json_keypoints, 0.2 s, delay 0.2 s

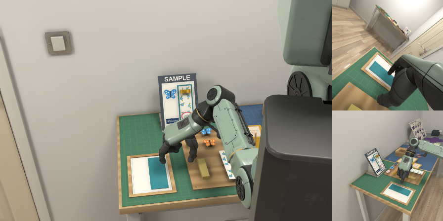R 540 311 61, 8 8 -99, -31 95 5, 47, tips 20 11 149, 19 102 150, 8 52 89, -13 49 80. Camera -413 145 891, 82 17 -55, 19 -98 -2
{"arm": {"points": [529.7, 301.7, 180.4, 550.0, 279.1, 59.5, 529.4, 342.9, 62.8], "thumb": [19.6, 10.8, 148.7], "index": [19.3, 101.7, 149.9], "middle": [7.8, 52.3, 89.0], "ring": [-13.2, 48.6, 79.6]}}

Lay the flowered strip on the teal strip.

{"arm": {"points": [560.1, 215.1, 188.6, 575.1, 190.0, 67.5, 554.7, 253.8, 70.3], "thumb": [19.0, 10.6, 148.7], "index": [19.3, 101.2, 149.8], "middle": [7.8, 52.0, 88.9], "ring": [-13.2, 48.8, 78.9]}}
